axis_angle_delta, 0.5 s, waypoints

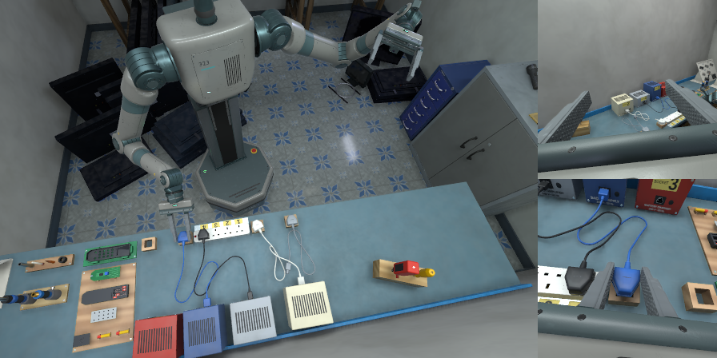R 513 -396 66, 75 -26 -61, -33 -95 0, 45. L 437 488 549, 63 -77 -7, -76 -64 11, 128. Base. Camera 860 -199 1150, -36 21 -91, 45 89 3

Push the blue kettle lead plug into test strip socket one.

right position: 1.3 4.7 5.0; rotation: 0.12 -0.11 -0.99 0.9; gripper: 3.6
left position: 0.0 0.0 0.0
base: 0.0 0.0 0.0
